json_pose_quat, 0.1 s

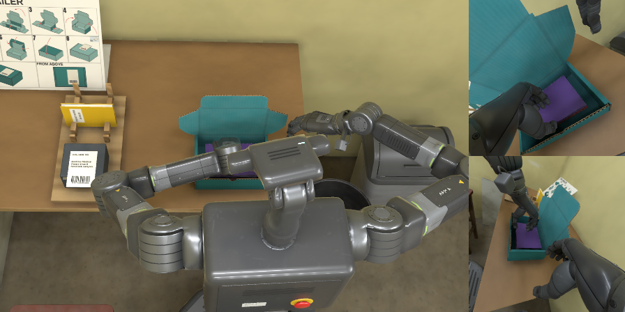R 408 -163 953, -9 18 -98, 57 82 10, 72, tips 15 3 125, 21 90 126, 4 90 126, -13 91 122, -27 91 109. L 393 40 882, -5 0 -100, -100 4 5, 35, tips 15 -22 125, 21 -72 125, 4 -71 125, -13 -73 122, -27 -74 110. Base. Camera -437 170 2420, 48 -8 -87, -7 -100 5
{"right": {"position": [0.408, -0.163, 0.953], "rotation": [0.068, -0.293, -0.951, -0.076], "gripper": 0.072, "thumb": [0.015, 0.003, 0.125], "index": [0.021, 0.090, 0.126], "middle": [0.004, 0.090, 0.126], "ring": [-0.013, 0.091, 0.122], "little": [-0.027, 0.091, 0.109]}, "left": {"position": [0.393, 0.040, 0.882], "rotation": [0.020, 0.692, -0.722, -0.019], "gripper": 0.035, "thumb": [0.015, -0.022, 0.125], "index": [0.021, -0.072, 0.125], "middle": [0.004, -0.071, 0.125], "ring": [-0.013, -0.073, 0.122], "little": [-0.027, -0.074, 0.110]}, "base": [0.000, 0.000, 0.000]}

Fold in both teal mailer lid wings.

{"right": {"index": [0.021, 0.091, 0.126], "little": [-0.027, 0.092, 0.108]}, "left": {"position": [0.391, 0.051, 0.916], "rotation": [-0.005, 0.692, -0.722, 0.006], "middle": [0.004, -0.072, 0.125]}}
